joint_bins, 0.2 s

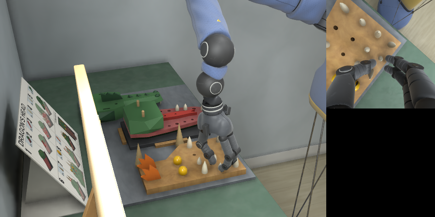R joints 112 8 -112 111 -61 20 62, 592 136 67, -12 4 -99, -65 75 11, 22, tips 0 -23 177, 15 22 178, -15 21 178. Torso joints 632. Base. Camera 869 1090 809, -10 -87 -49, -99 13 -3

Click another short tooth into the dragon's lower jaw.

126 127 127 127 128 127 127 37 128 128 128 128 128 128 128 128 128 128 128 128 128
